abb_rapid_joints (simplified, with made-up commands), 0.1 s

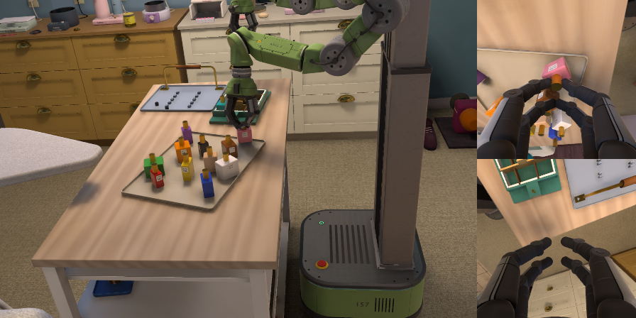R joints 30 -19 86 47 63 -151 53, 437 -400 205, 0 0 -100, 94 -34 0, 14, tips 18 -15 146, 18 15 147, -18 15 146, -18 -14 146. L joints -20 -44 74 69 29 -126 48, 386 155 80, 6 25 -97, -97 24 0, 11, tips 18 13 146, 18 -14 146, -18 -6 143, -18 5 143. Torso joints 739. Base. Camera 136 1559 768, 17 -85 -49, -99 -14 -9
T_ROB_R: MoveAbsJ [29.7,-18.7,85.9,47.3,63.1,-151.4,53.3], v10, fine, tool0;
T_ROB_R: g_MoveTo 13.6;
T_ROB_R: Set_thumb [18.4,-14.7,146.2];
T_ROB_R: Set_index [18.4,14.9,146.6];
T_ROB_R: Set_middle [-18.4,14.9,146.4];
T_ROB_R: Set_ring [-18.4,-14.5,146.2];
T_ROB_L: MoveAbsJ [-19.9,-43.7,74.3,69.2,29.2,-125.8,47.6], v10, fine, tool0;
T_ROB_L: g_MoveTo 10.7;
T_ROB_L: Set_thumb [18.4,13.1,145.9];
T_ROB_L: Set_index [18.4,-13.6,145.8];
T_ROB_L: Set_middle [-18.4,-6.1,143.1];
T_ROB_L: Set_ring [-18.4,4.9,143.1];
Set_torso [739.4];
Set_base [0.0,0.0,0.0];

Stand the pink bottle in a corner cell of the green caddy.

T_ROB_R: Set_thumb [18.3,-14.4,146.4];
T_ROB_R: Set_index [18.4,15.0,146.9];
T_ROB_R: Set_middle [-18.4,14.5,146.5];
T_ROB_R: Set_ring [-18.4,-14.6,146.2];
T_ROB_L: MoveAbsJ [-24.2,-42.4,81.2,61.8,34.4,-133.1,65.0], v300, fine, tool0;
T_ROB_L: g_MoveTo 0.0;
T_ROB_L: Set_thumb [18.4,-1.4,139.6];
T_ROB_L: Set_index [18.4,7.1,136.6];
T_ROB_L: Set_middle [-18.4,6.6,137.0];
T_ROB_L: Set_ring [-18.4,-7.7,137.0];
